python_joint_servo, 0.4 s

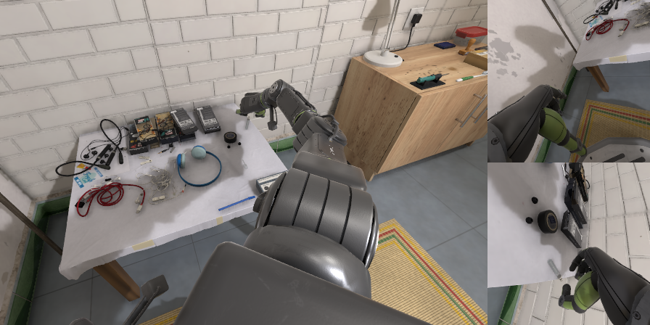R joints 2 66 21 38 92 -44 -99, 347 -834 44, 16 -59 -79, 96 26 0, 16, tips 17 25 106, 17 69 108, 6 44 74, -10 41 66, -21 39 59. L joints 8 -8 -60 127 -32 -115 42, 291 -46 72, 0 0 -100, -100 0 0, 72, tips 15 12 123, 15 -106 124, 6 -44 74, -10 -40 66, -21 -39 60. Torso joints 10. Camera 52 -77 584, 28 -65 -70, -92 -40 0
right.servo_j([0.040, 1.150, 0.367, 0.663, 1.609, -0.762, -1.734])
right.gripper.move(0.016)
right.move_thumb(0.017, 0.025, 0.106)
right.move_index(0.017, 0.069, 0.108)
right.move_middle(0.006, 0.044, 0.074)
right.move_ring(-0.010, 0.041, 0.066)
right.move_little(-0.021, 0.039, 0.059)
left.servo_j([0.139, -0.136, -1.056, 2.223, -0.559, -2.002, 0.725])
left.gripper.move(0.072)
left.move_thumb(0.015, 0.012, 0.123)
left.move_index(0.015, -0.106, 0.124)
left.move_middle(0.006, -0.044, 0.074)
left.move_ring(-0.010, -0.040, 0.066)
left.move_little(-0.021, -0.039, 0.060)
torso.move(0.010)

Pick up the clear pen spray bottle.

right.servo_j([0.071, 1.124, 0.341, 0.656, 1.594, -0.740, -1.740])
right.gripper.move(0.017)
right.move_thumb(0.017, 0.025, 0.107)
right.move_index(0.017, 0.068, 0.108)
right.move_ring(-0.010, 0.041, 0.065)
left.move_middle(0.006, -0.044, 0.075)
